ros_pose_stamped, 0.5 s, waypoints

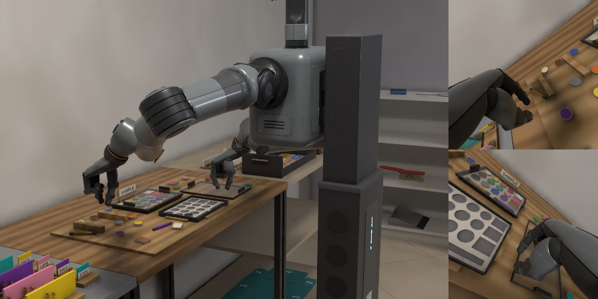R 395 -188 63, 0 0 -100, 100 -3 0, 7, tips 17 30 124, 25 62 125, 6 44 75, -13 40 67. L 485 303 130, 1 0 -100, -100 -9 -1, 2, tips 17 -33 124, 25 -59 125, 6 -44 75, -13 -40 67. Base. Camera -609 1495 611, 50 -84 -21, -86 -51 -1
right_pose: {position: {x: 0.3955, y: -0.1877, z: 0.0627}, orientation: {x: -0.718, y: -0.696, z: -0.002, w: 0.001}}
right_gripper: {position: 0.0067}
right_thumb: {thumb_x: 0.0166, thumb_y: 0.0300, thumb_z: 0.1238}
right_index: {index_x: 0.0249, index_y: 0.0624, index_z: 0.1245}
right_middle: {middle_x: 0.0056, middle_y: 0.0439, middle_z: 0.0752}
right_ring: {ring_x: -0.0131, ring_y: 0.0402, ring_z: 0.0667}
left_pose: {position: {x: 0.4849, y: 0.3026, z: 0.1299}, orientation: {x: -0.739, y: 0.674, z: -0.002, w: 0.003}}
left_gripper: {position: 0.0025}
left_thumb: {thumb_x: 0.0171, thumb_y: -0.0326, thumb_z: 0.1237}
left_index: {index_x: 0.0246, index_y: -0.0594, index_z: 0.1246}
left_middle: {middle_x: 0.0056, middle_y: -0.0436, middle_z: 0.0747}
left_ring: {ring_x: -0.0131, ring_y: -0.0402, ring_z: 0.0666}
base: {forward: 0.0000, left: 0.0000, turn_left: 0.000}

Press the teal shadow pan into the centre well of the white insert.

right_pose: {position: {x: 0.3995, y: -0.3669, z: 0.0606}, orientation: {x: -0.718, y: -0.696, z: 0.001, w: -0.002}}
right_thumb: {thumb_x: 0.0166, thumb_y: 0.0306, thumb_z: 0.1237}
right_index: {index_x: 0.0244, index_y: 0.0620, index_z: 0.1248}
right_middle: {middle_x: 0.0056, middle_y: 0.0440, middle_z: 0.0748}
right_ring: {ring_x: -0.0131, ring_y: 0.0402, ring_z: 0.0668}
left_pose: {position: {x: 0.4850, y: 0.3027, z: 0.1296}, orientation: {x: -0.739, y: 0.673, z: -0.002, w: 0.003}}
left_gripper: {position: 0.0030}
left_thumb: {thumb_x: 0.0171, thumb_y: -0.0321, thumb_z: 0.1238}
left_index: {index_x: 0.0245, index_y: -0.0597, index_z: 0.1247}
left_middle: {middle_x: 0.0056, middle_y: -0.0437, middle_z: 0.0748}
left_ring: {ring_x: -0.0131, ring_y: -0.0402, ring_z: 0.0667}
